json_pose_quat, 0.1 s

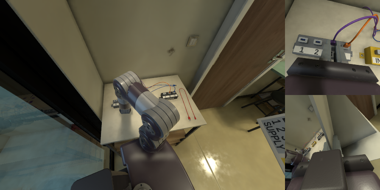R 467 -268 333, 43 88 -22, 72 -48 -49, 7. L 3 571 70, 13 77 -63, 99 -17 -1, 14. Base. Head 70 52. Camera -33 66 746, 21 58 -79, 94 -34 0
{"right": {"position": [0.467, -0.268, 0.333], "rotation": [0.458, -0.747, -0.224, -0.426], "gripper": 0.007}, "left": {"position": [0.003, 0.571, 0.070], "rotation": [0.281, -0.690, -0.581, -0.328], "gripper": 0.014}, "base": [0.000, 0.000, 0.000], "head": [1.221, 0.907]}

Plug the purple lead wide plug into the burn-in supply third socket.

{"right": {"position": [0.467, -0.266, 0.335], "rotation": [0.461, -0.743, -0.224, -0.430], "gripper": 0.000}, "left": {"position": [0.003, 0.571, 0.069], "rotation": [0.279, -0.690, -0.582, -0.327], "gripper": 0.000}, "head": [1.219, 0.908]}
